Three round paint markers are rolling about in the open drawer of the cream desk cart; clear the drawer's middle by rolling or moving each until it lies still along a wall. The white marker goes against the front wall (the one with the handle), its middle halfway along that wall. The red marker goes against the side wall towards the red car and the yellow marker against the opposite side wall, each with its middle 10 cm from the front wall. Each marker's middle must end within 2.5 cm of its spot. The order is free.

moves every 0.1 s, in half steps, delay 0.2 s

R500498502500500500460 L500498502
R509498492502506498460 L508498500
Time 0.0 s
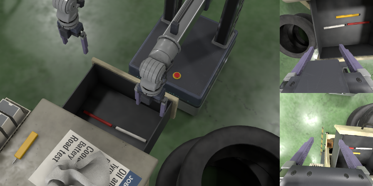C561 R438796459500600500587500451080e452734481 L507796396500600500413500549080e520734418

R520498477503516495460 L520498496
R538496455507528492500 L533498493
R552496436510542488460 L539498492
R563494421511550483466 L545498490
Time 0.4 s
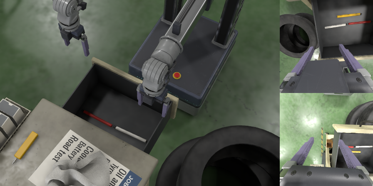C561 R442796454503600502581499442069e453734475 L511796395500600500413500549080e523734417

R566492416510554481500 L549498490
R566490416508554480500 L553498489
R566488418504554479500 L555498488
R568486418502554479500 L555496488
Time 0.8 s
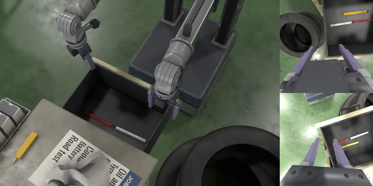C561 R455795437517598506553496415035e455734456 L521796392500600500413500549080e532734415

R566484416499554478500 L557496488
R568482414497554478500 L559498488
R568480416497556478500 L559498488
R568478416495556478500 L555496488
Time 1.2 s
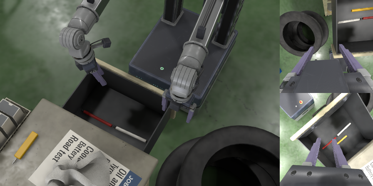C561 R469793419533594496516491402035e459734444 L533796389500600500413500549080e542734413

R568478416492554479500 L553496489
R563476421490550482500 L549496490
R556478429488546484500 L545496490
R544480446491536488500 L539496492
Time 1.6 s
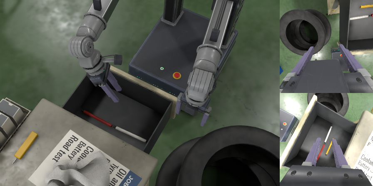C561 R483789401541588478476487404035e466734439 L544796386500600500413500549080e552734410

R531484463492524491500 L534496495
R516490480495514495500 L524496497
R507494494
hold
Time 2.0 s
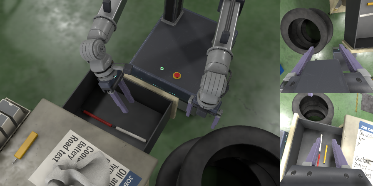C561 R490787392541584465457485411035e472734437 L551796385500600500413500549080e557734409

hold
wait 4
R499496504
hold
hold
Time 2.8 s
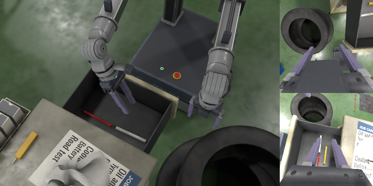C561 R490786392541584465456485411035e472734438 L551796385500600500413500549080e558734409

hold
R498500502 L500500502
R498508502e500510500 L500508502e500510500
R500520502e502522500 L500518502e500522500
R500530502e502534500 L500530502e500534500
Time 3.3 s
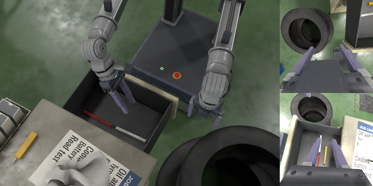C561 R490787392542584465456485411035e472734438 L551797385500600500413500549080e558734409

R500540502e502540500 L500540502e500540500
R500550502e503546497 L500550502e500546500
R500558502e507546494 L500558502e500546500
R500556502e505546495 L500556502e500546500
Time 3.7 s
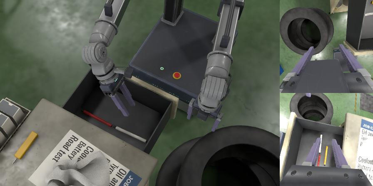C561 R490794392541584465456485411035e472743438 L551804385500600500413500549080e558743409

R500550502e502544500 L500554502e500544500
R500552502e502544500 L500556502e500544500
R498552502e502546500 L500556502e500546500
R498550502e500546500 L500556500e500546500
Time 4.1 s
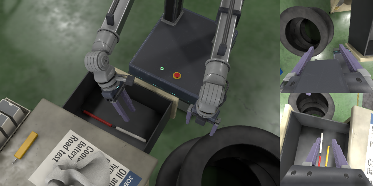C561 R490805392540585466457485411035e473753437 L551814385500600500413500549080e558753409

R498550502e500546500 L500554500e500546500
R500552502e502546500 L498558502e500546500
R500552502e502546500 L498556502e500546502
R500550502e502546500 L500554502e500546500
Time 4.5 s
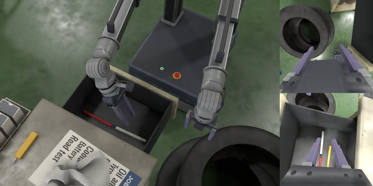C561 R490815392540585466456485411035e473763437 L551824384500600500413500549080e558763409

R500550502e500546500 L500556502e500546500
R500550500e500546500 L500556502e500546500
R500552500e502546500 L500556502e500546500
R500552502e502546500 L500556502e500546500
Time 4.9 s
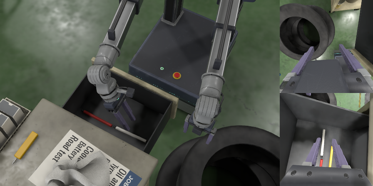C561 R490825392540585466456485411035e473773437 L551834385500600500413500549080e558773409

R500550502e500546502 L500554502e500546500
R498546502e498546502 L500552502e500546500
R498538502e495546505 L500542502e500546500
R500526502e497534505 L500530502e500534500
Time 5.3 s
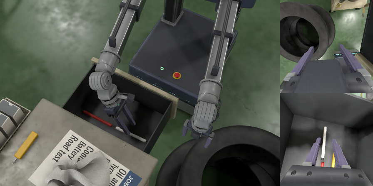C561 R490835392540585466456485411035e472783437 L551844385500600500413500549080e558783409

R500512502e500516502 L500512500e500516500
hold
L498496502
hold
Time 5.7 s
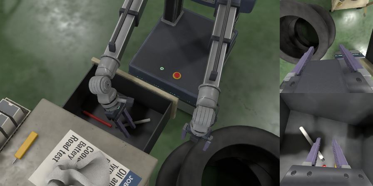C561 R490840392541584465456485411035e472787438 L551850384500600500413500549080e558787409

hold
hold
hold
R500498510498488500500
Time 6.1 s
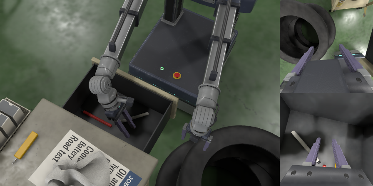C561 R490840392541584465456485411035e472787438 L551850385500600500413500549080e557787409

R502498520500476500500
R503498532500460500500
R503498542500446500500
R502498549500438500500
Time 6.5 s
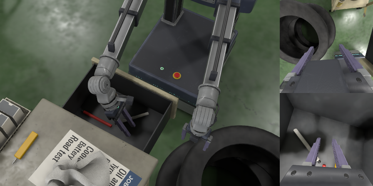C561 R491840394545584470467485407035e470787437 L551850385500600500413500549080e557787409

R504498548500438500500
R503498544500444500500
R502498540500452500500
R502498528500464500500
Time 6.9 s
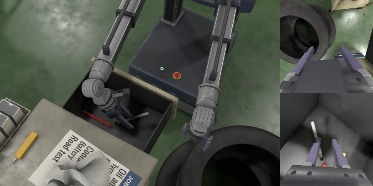C561 R491840404553584491509484402035e466787433 L551850385500600500413500549080e558787409

R502498520502476500500
R502498510502488500500
hold
R500498502
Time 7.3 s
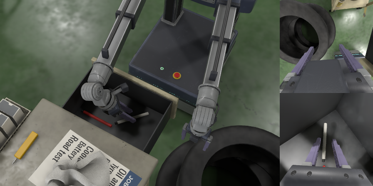C561 R492840409554584504531484406035e466787430 L551850385500600500413500549080e557787409

hold
R500500502500500502500
R500508502504502509500
R500516502508502517500
R500518502509502523500
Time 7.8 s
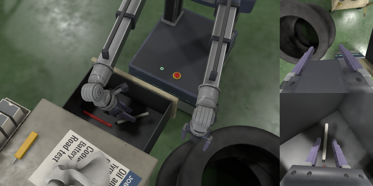C561 R492840409552585505532485406035e468787430 L551850385500600500413500549080e558787409

R500518500509502525500
R500514500508500521500
R500508502505500513500
hold
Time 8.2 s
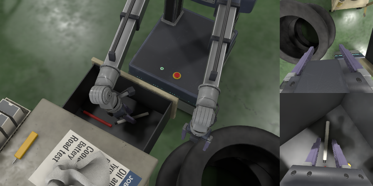C561 R492845409539592510532497405035e475787427 L551850385500600500413500549080e557787409

R500500502500500502500
R500498500
R500498502500500500465
hold
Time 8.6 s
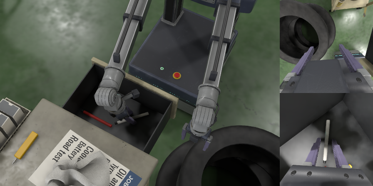C561 R492846409534593512532500405035e477787426 L551850385500600500413500549080e557787409

hold
hold
hold
hold
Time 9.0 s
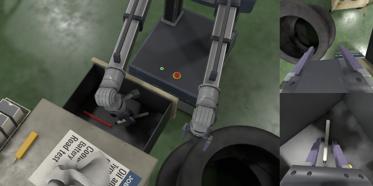C561 R492846409534593512532500405033e477787426 L551850385500600500413500549080e558787409

hold
hold
hold
hold
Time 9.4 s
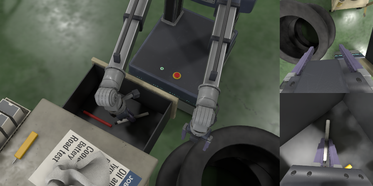C561 R492846409534593512532500405010e477787426 L551850385500600500413500549080e558787409

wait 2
R500492500 L500492502
R500480500e500484498 L500480502e500484500
R500468502e500470498 L500468502e500470500
R500462502e500466500 L500462502e500466500
R500470502e500474500 L500470502e500474500
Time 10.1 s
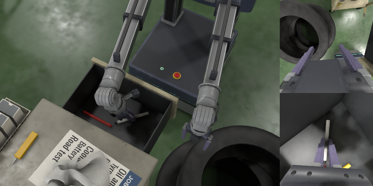C561 R492842409535593512532500405010e477784426 L551847385500600500413500549080e558784409

hold
hold
hold
hold
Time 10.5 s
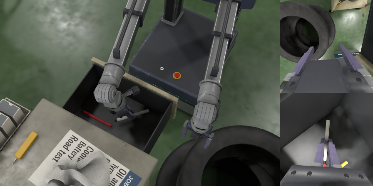C561 R492839409535593512532500405010e477780426 L551843385500600500413500549080e558780409

R496496509500512500500
R493496516502526502500
R489496525504544501500
R484496530504558501500
